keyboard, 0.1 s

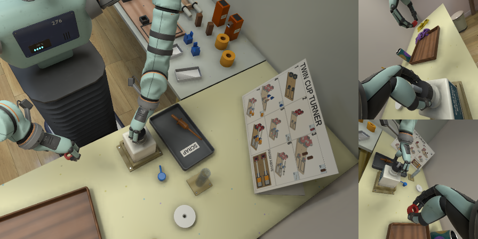R -233 726 275, 1 100 0, 99 -1 -17, 18, tips 13 24 105, 19 55 106, 4 53 106. L -52 810 391, 0 100 -1, 35 1 94, 37, tips 13 -12 105, 18 -62 105, 3 -62 105. Base. Camera 973, 9 87 48, 99 -10 0

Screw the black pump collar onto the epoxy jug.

R> x15 L> f1 w1 e11 x15
